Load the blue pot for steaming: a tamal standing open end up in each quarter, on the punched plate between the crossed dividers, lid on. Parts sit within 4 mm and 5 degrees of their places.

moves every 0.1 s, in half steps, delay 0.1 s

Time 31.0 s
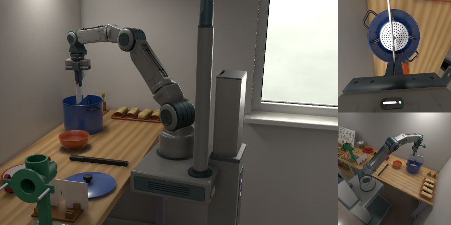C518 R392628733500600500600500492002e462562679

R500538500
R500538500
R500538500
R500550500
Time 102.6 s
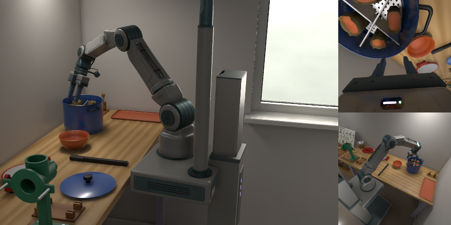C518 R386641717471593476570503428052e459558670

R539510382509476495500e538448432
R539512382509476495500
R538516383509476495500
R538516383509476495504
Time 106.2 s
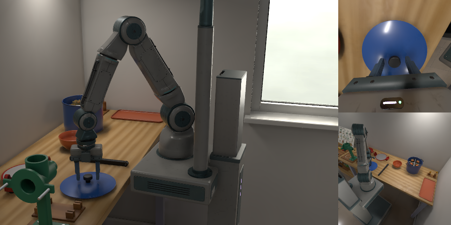C518 R427679590500600500599500511054e466545613

R500500500500500500490
R500500500500500500490
R500500500500500500490
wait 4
R502486499
R503466501
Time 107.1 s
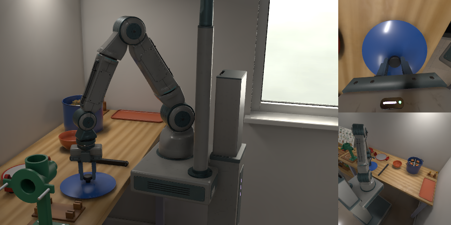C518 R427679590500600500599500511033e466545613

R500438506
R499416515
R494408542
R485410571
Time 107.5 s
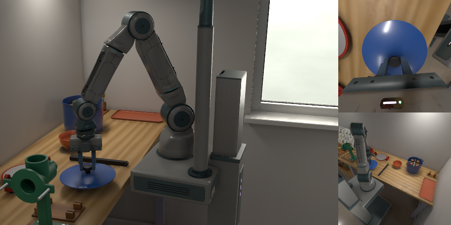C518 R427667592500600500599500511033e475539617

R479420592
R476434602
R474446609500500500500
R472454614
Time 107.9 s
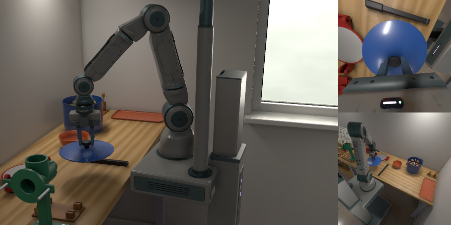C518 R423650610500600500599500511033e488535626

R473460616
R473464617
R471470618
R472474620
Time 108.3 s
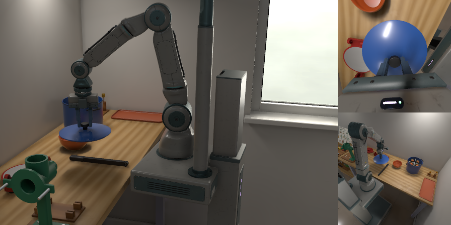C518 R418641635501600500599499511033e490534631

R472478620
R472480620
R470482621
R470486621e454518531
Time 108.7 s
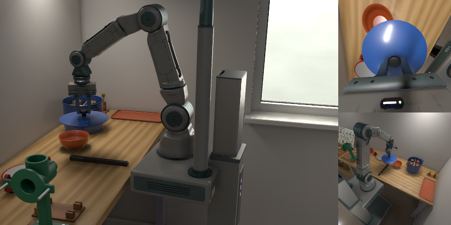C518 R411636661501600500599499511033e484536636

R472488620501500502500e449522535
R472490620
R473492622
R471496622
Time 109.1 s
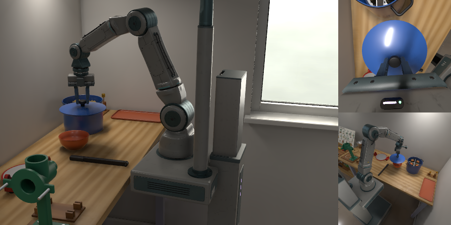C518 R405634687500600499599500511033e473541645

R470496621
R472498620
R473500622
R472504620
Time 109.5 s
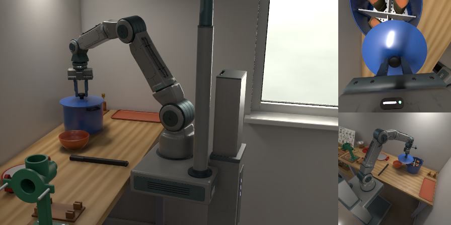C518 R399633714501600499599500511033e462550658

R474506609
R479504592
R485502567
R491502541
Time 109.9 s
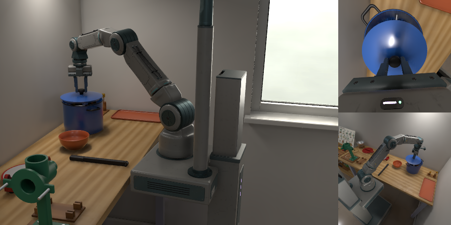C518 R393635737501600499599499511033e454565675

R496500518
R499496504
hold
hold
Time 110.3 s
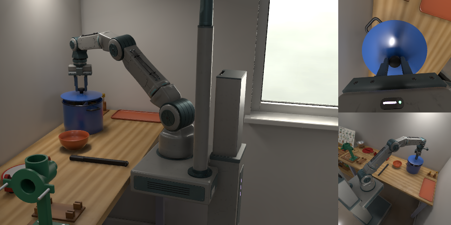C518 R392636743500600500599500511033e452570679

R504506499
R506514498502500499500
R504516499
R502514499
